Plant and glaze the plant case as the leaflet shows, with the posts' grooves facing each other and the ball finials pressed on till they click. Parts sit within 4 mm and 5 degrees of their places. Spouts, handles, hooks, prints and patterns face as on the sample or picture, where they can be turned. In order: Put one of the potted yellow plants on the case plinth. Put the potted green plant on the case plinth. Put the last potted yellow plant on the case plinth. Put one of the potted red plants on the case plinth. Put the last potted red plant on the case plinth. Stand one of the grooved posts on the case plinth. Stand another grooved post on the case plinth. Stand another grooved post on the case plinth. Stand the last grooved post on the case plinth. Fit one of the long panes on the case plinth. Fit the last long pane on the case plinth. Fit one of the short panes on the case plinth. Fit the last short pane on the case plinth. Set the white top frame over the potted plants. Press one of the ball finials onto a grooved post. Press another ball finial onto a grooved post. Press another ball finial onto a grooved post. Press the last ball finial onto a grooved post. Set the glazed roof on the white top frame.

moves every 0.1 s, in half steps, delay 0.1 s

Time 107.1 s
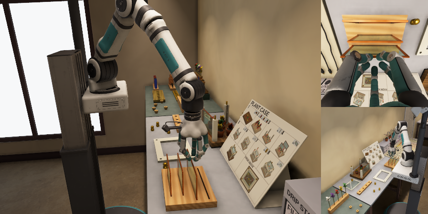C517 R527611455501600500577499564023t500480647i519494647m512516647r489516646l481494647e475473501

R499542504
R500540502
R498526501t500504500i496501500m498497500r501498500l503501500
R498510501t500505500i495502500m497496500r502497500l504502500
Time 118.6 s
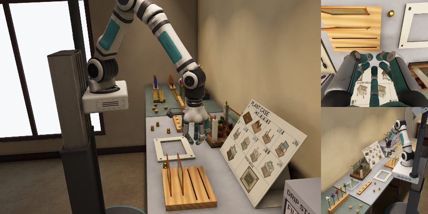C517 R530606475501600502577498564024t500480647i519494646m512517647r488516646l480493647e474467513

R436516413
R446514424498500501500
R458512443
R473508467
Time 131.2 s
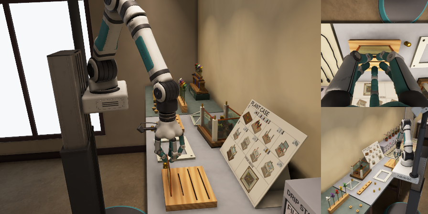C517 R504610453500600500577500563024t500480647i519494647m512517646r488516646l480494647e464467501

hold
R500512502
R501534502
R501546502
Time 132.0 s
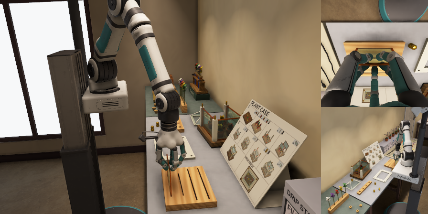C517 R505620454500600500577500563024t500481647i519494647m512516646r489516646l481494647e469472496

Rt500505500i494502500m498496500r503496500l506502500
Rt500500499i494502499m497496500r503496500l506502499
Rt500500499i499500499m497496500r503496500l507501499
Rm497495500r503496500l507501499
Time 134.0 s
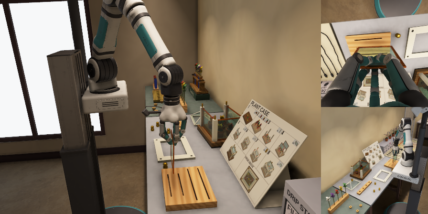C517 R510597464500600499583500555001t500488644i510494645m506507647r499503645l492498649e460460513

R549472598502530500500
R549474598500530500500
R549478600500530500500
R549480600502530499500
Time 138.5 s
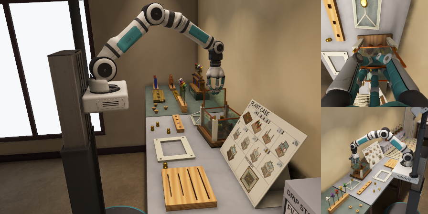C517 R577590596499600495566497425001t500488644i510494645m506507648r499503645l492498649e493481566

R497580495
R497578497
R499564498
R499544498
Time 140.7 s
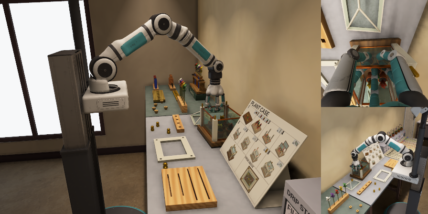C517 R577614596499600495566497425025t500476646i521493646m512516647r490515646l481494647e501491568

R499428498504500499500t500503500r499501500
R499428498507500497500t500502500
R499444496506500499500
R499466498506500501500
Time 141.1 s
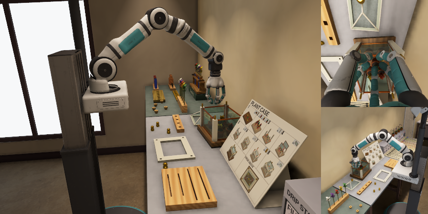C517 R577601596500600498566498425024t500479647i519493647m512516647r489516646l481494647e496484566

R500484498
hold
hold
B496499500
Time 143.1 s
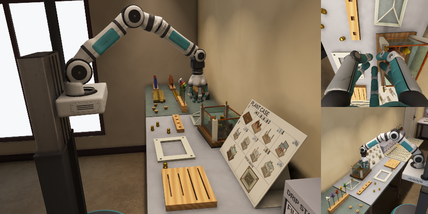C517 R551597588500600500566500425024t500480647i519493647m512516647r488516646l481494647e468482556

hold
Rt500497502i505499502m502503502r498503502l495499502
Rt500480506i526492507m512516506r488516506l476492506
Rt500456506i561481502m526536506r473536506l442481503
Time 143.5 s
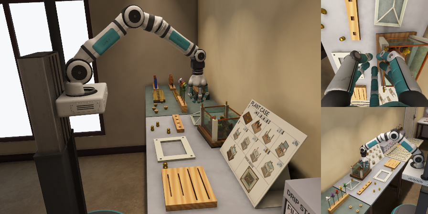C517 R551597588500600500566500425028t500478648i522493648m513518648r487518647l479493648e468482556

Rt500441500i577475488m535548500r465548500l426476490
Rt500452494i562480482m530542494r469542494l438480483
Rt500471493i535488483m519526493r481526493l457486478
Ri515495490
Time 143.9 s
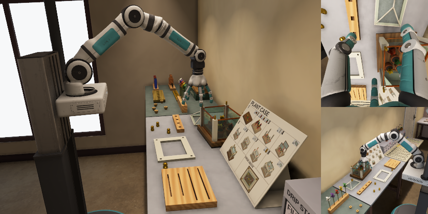C517 R551597588500600500566500425147t500417649i598468641m548566650r452565650l405469642e468482556

Ri511496491l487496490
Ri508497493
Ri506498495
R493500494500498500500t500508500m498498500r502497500
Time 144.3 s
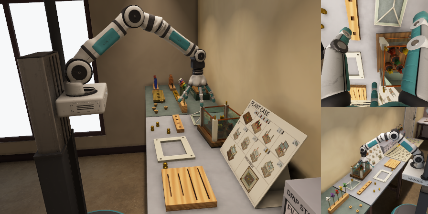C517 R551597588500600500566500425158t500410647i611464631m553573647r447572647l387463629e468482556

R487502487500494500500t500512500m496495500r504494500
R478504479500490500500t500511500m494492500r506492500
R469508472500488500500t500509500m494491500r506492500
R463510467500484500500t500506500m494492500r506492500
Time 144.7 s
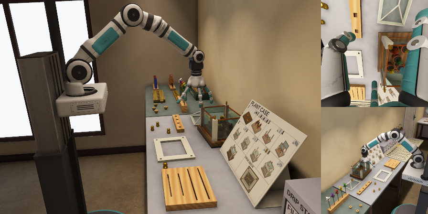C517 R548598585500600500570500429144t500422647i613463629m548566647r452565647l387463629e467480555

R460512462500480500500t500505500m494492500r506492500
R458514461500480500500t500504499m494492499r507491499
R456516461500480500500t500505500m494492500r507491500
R456518461500482500500t500506500m494492500r507491500
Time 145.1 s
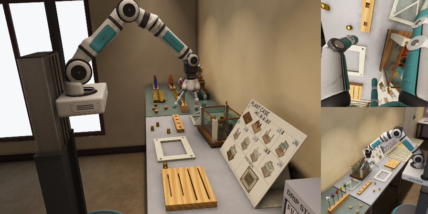C517 R539601577500600500579500439122t500429647i613463629m540556647r460555646l387463629e464476552

R458518461500482500500t500507500m494491500r506491500
R458520461500480500500t500508500m494491500r507491500
R460522462500480500500t500508500m494491500r507491500
R460524462500482500500t500508500m493491500r507490500
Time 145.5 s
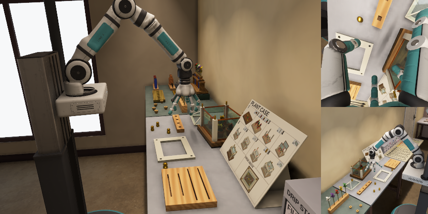C517 R530606569500600500587500451100t500438647i613463629m533546647r468545647l387463629e460472549

R460524462500482500500t500508500m493491500r507490500
R458522461500482500500t500508500m493490500r507490500
R458522461500482500500t500509500m493490500r507490500
R459524464500480500500t500510500m493491500r503496500
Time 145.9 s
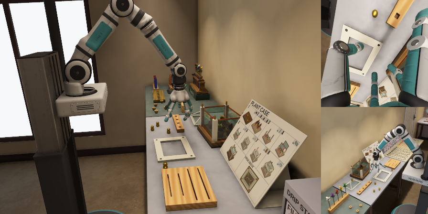C517 R522611562500600500593500464075t500448647i613463629m526535647r476533647l387463629e459470546

R459524464500480500500t500511500m497495500r503496500
R460524462500482500500t500511500m497497500
R460524462500482500500t500505500r501499500
R458524461500482502500t500509497i499501501m494492497r506492497l501500501
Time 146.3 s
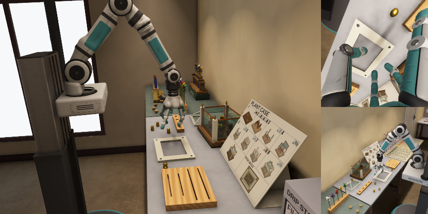C517 R513617554500600501597500477057t500461647i613463629m521528647r479528647l387463629e458469543

R457524463500482502500t500502500i500501500m500499500r501499500l501500500
R459524464500482500500t500502500i500500499m500500499
R460524462500482500500t500509498i498500502m497495498r504495498l501500501
R460522462500482500500t500502500i501499499m501502500r499502500l496499496
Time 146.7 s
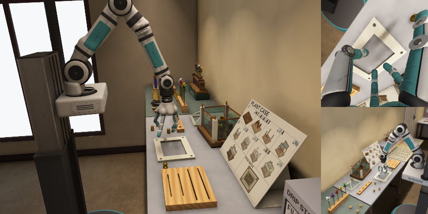C517 R505623546500600501600500491050t500465646i612464630m519526646r481526646l391464632e459469540

R459522464500482500500m502502501l496499496
R461522466498482500500
R466520470498484500500t500498501r498502501l497499497
R475514476500488500500l498499498
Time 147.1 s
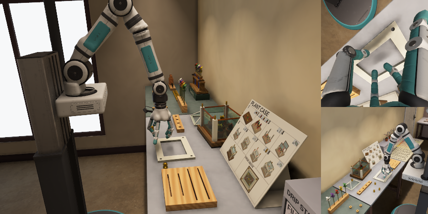C517 R496628539500600500600500505050t500467646i611464631m520527646r481527646l390464632e460470537

R481510483500492500500
R488506489500496500500l497499497
R493502494
hold
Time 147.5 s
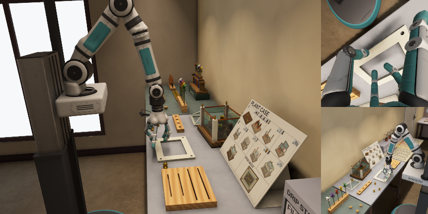C517 R493630536500600500600500510052t500466647i611464631m520527646r480528647l389464631e461471535

R498498500
hold
R498508500
R499528498500498500500
R499546498
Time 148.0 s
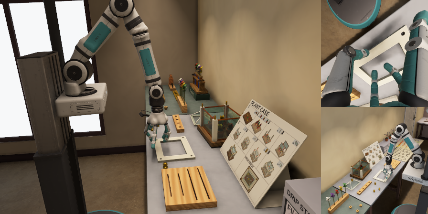C517 R493631536500600500599500510052t500466647i611464631m520527646r480528647l389464631e462471535

R499554498
R498550500
R496538499
R498522500t500504500m498498500r502497500l498500498
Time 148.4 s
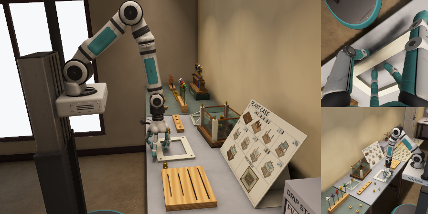C517 R493643536499600500599501511052t500466647i611464631m520527646r480528647l389464631e470480535

R499508498500500498500t500505500m497496500r503496500
Rt500505500
Rt500505500m497496500r503496500
Rt500505500m497496500r503496500
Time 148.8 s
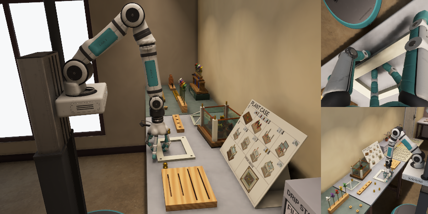C517 R493644536500600500599500511043t500470647i611464631m518524647r482524647l390465632e472482535

Rt500505500m497496500r503496500
R498500500t500505500m497496500r503496500
Rt500501500m499500500r503496500
Rt500505497m497496498r502497498
Rt500515492i499500501m492489493r508489493l500499500
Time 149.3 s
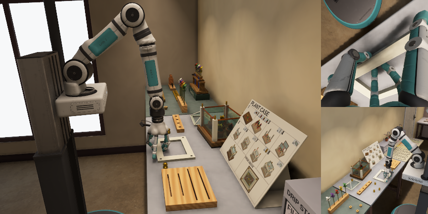C517 R493644536500600500599500511035t500474647i611464631m515521647r485521647l390465632e472482535

Rt500524486i496501503m488482489r512483489l503501502
Rt500526484i494502505m487481487r513481487l505502504
R500484500t500525485i493502505r511482488l507502505
R502458500i494502505l506502505
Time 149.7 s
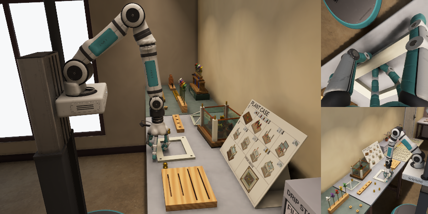C517 R493644536500600500599500511029t500477646i606465635m511519645r489519645l394466635e473482535

R513430505i494502504l506502504
R530412513i494502504l506502504
R545404521
R552406524500498500500i494502503m491481489l506502503
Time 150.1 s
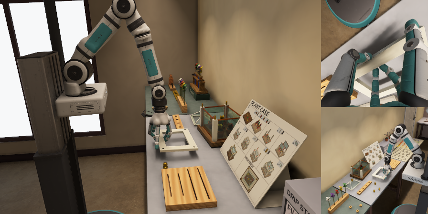C517 R497629538500600500599500511029t500477645i599468640m510520645r490520645l401468640e463473536

R556408525i494502503l506502503
R556408523i494502503l506502503
R556408525i494502503l506502503
R556408525
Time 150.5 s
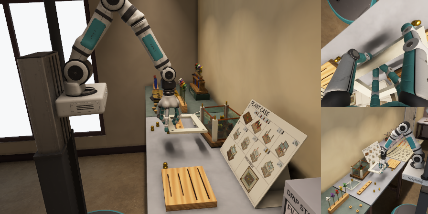C517 R509609544499600500599501512029t500477645i593470643m510520645r490520645l408470643e452464537

R563418529500498498500
R574436534
R586456538
R593472542
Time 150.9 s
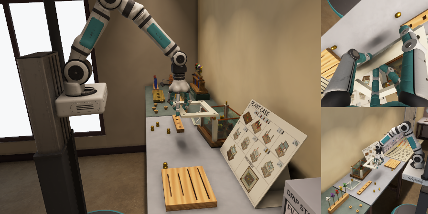C517 R524594551500600500599500513029t500477645i589471645m510520645r490520645l411471645e449462539

R597478543500498498500
R597478543
R595478542500498498500
R592480544
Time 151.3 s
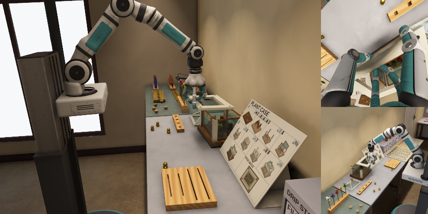C517 R543590559499600500599501513029t500477645i589471645m510520645r490520645l411471645e460470543

R584484538
R563488529
R538492515
R515494506
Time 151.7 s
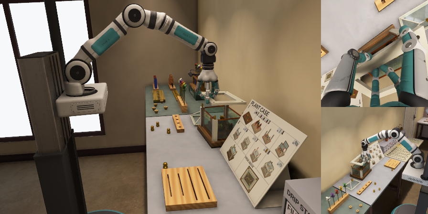C517 R562587568499600499599501514029t500477645i589471645m510520645r490520645l411471645e471482547

hold
hold
hold
R499510496500498498500
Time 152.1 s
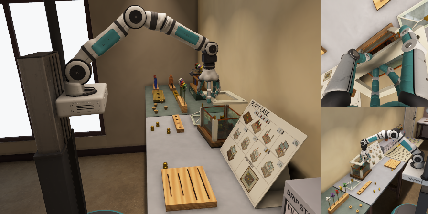C517 R563587569500600500599500514029t500477645i589471645m510520645r490520645l411471645e472483548

R499530496
R499544498500500500500
R499544498500500500500
R499534498
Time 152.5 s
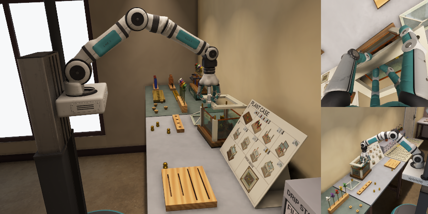C517 R563593569499600500599501515029t500477645i589471645m510520645r490520645l411471645e474485548

R499520498
R499508498
R499504498
R497504495
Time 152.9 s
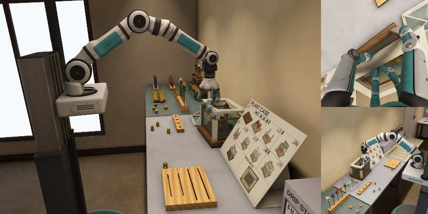C517 R563599569499600499599501515029t500477645i589471645m510520645r490520645l411471645e475488549

R497502493
R500500492
R499502494
R498502500
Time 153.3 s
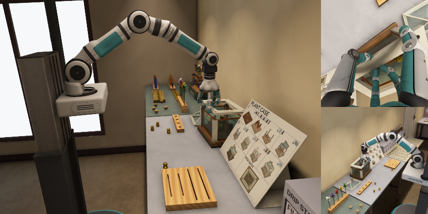C517 R563600568499600499599501515029t500477645i589471645m510520645r490520645l411471645e476488548

R497502503
R497500503
R498502500
R499502498
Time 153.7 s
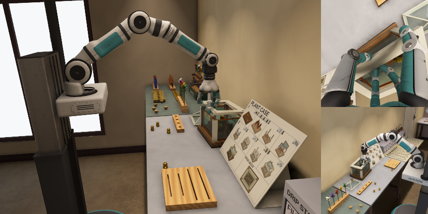C517 R563601569499600499599501515029t500477645i589471645m510520645r490520645l411471645e476489549

R499502494
R499502494
R499502494
R499506496500500498500
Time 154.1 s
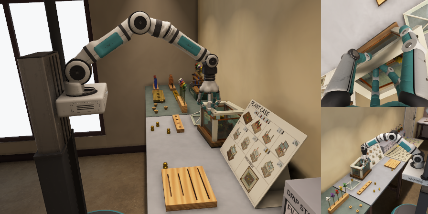C517 R563602568499600499599501515029t500477645i589471645m510520645r490520645l411471645e476489549

R497514497503500495500
R496518499504500493500
R496516499504500493500
R498512500504500493500
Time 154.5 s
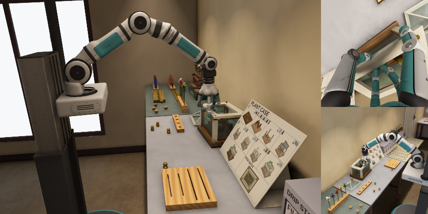C517 R563606568503600501599497515029t500477645i589471645m510520645r490520645l411471645e476489548

hold
hold
hold
R499500498t500512494m495490495r504490495
Rt500500501m500499500r500499500
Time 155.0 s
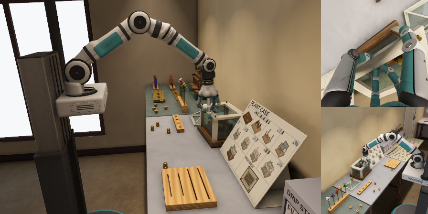C517 R563607568505600502599495515030t500476646i589471645m510521646r490521645l411471645e476489548

Rt500499500m500501500r500501500
Rm501500500
Rt500500499m501500500r499500500
Rm501501500r499501500
Rt500496500i502500499m504504500r496504500l498499499
Rt500493500i512496493m507505500r493505500l488496493
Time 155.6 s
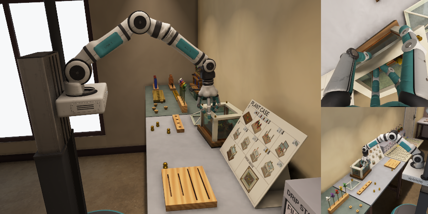C517 R563607568505600502599495515034t500474646i589471645m511522646r489522645l411471645e476489548

Rt500493501i516495491r493503501l484495491
Rt500497501i516495490m505502501l484495490
R496482499i512496491l488496491
R496456499i508498493l492497493
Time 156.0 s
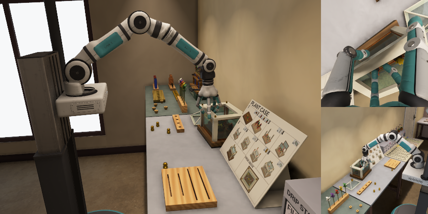C517 R563607568505600502599495515047t500468647i605466636m518526646r482526646l395466636e476489548

R481436504t500503500i506498494m499497500r501498500l494498494
R454426512500504502500t500505500m497494500r503495500
R427448522500506502500t500505500i502499498r505492500
R411490529500508502500t500505500m497496500r502496500
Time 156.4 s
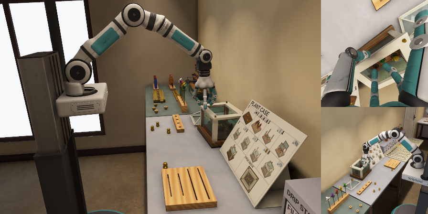C517 R557594571505600502599495513041t500472647i612464629m517523647r484523646l388464630e470481548

R409532530499508504500t500505500m497496500r502496500
R415556530499508504500t500503499m498498499r501498499
R419568529501506502500t500511495i497501503m494492496r506492496l501500501
R420570527501506502500t500501500i500500501m499498500r501499500l499500500
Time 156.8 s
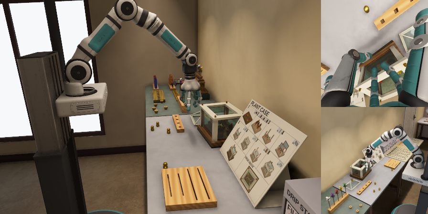C517 R538602577503600501600497507030t500477646i613463629m514519646r486518646l388464629e462474551

R418568526500508502500t500506498i498501502m496495498r503496498l501500501
R418568526500508502500t500496503i501500499m502503502r498503502l499500500
R420570527500506502500m501502502
R422570527500506502500i504499496m502503502
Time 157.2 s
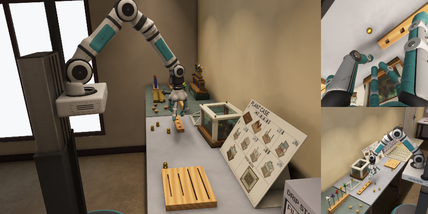C517 R521617584502600501600498502023t500481645i610464632m512516645r488516645l387463629e461475556

R431560523501506502500i504499496
R449546515501504502500
R470528507i502499497
R485512503500502500500
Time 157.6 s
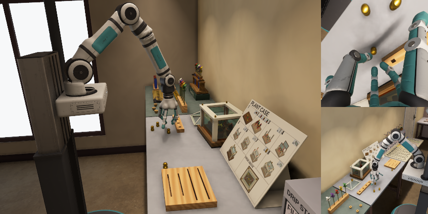C517 R509629588501600500600499499028t500478647i610465632m513518647r487518646l387463629e462479563

hold
R499498498i502499498
Ri502499498
R499508498
R498524500500500502500
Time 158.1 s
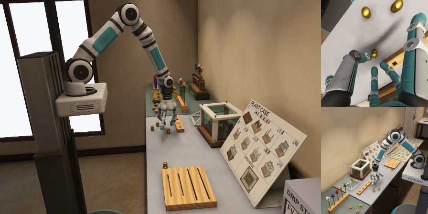C517 R507631589501600500600499498028t500478647i608465633m513518647r487518646l387463629e462479564

R498538500
R498546500
R499542498
R497532497
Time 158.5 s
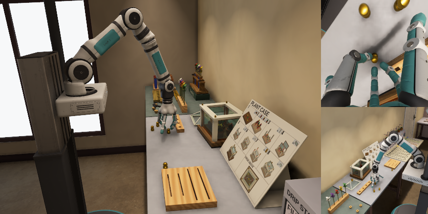C517 R507638589500600500600500498028t500478647i608465634m513518647r487518646l387463629e466485566

R499518498t500504500i505499496m498496500r501498501
Rt500506500m497495500r502497501
Rm496495499r503496500
Rt500506500i503499497m496495500r504495500
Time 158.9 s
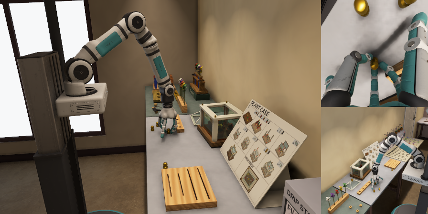C517 R507643589500600500600500498024t500481647i610464632m512516647r488517647l387463629e469488568

Rm496495500r504495500
Rt500505497m497496498r503496498l501500501
Rt500515491i499500500m492489492r508489492l504501503
Rt500524483i497501503m487483485r513483485l506502505
